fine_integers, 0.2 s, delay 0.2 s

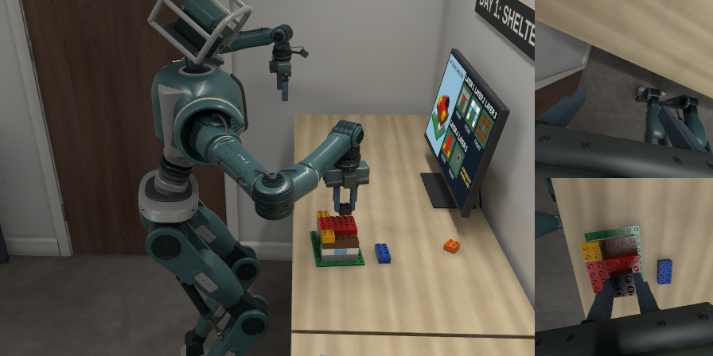R 389 -306 132, 1 0 -100, 100 0 1, 31. L 332 398 202, 1 0 -100, 0 -100 0, 110. Base. Camera 23 -1603 934, 11 87 -47, 99 -13 -1
38929,-30561,13215,22167,22162,101,3055,33170,39838,20174,-31401,4,-100,11000,0,0,0

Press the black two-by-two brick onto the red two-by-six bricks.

38547,-32615,12124,23050,21239,-8,6,33180,39840,20173,-31393,5,-99,11000,-3,-4,-1
